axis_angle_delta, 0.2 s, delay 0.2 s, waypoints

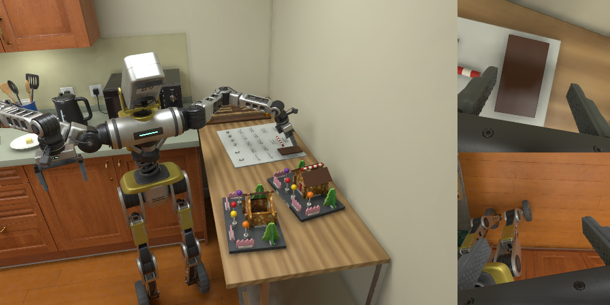R 288 -319 302, 0 0 -100, 0 -100 0, 110. L 70 727 92, 8 40 -91, 98 -18 1, 84. Base. Camera 1316 -168 914, -79 34 -51, 41 91 -3

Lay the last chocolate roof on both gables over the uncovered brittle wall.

right position: 0.0 0.0 0.0
left position: -1.0 1.3 -1.1; rotation: 0.77 0.27 0.58 1.7
base: 0.0 0.0 0.0
